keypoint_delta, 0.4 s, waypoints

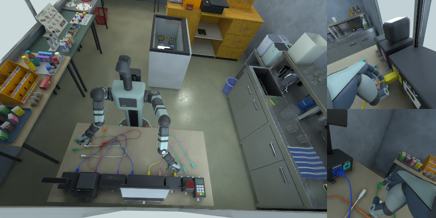R -488 1200 407, 0 91 -42, -100 0 0, 22, tips 14 16 90, 13 64 91, 5 37 62, -8 34 56. L 251 1300 239, -4 87 -49, -100 -8 -6, 0, tips 13 -31 89, 16 -44 91, 5 -38 53, -8 -36 47. Base. Camera 1336, 10 83 55, 99 -12 0

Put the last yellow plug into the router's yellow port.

R499501498506500501497500501t499500500i500500500m500500500r500500500 L501500500494500499503500499t502505501i499491500m500500506r500501504 B500500499
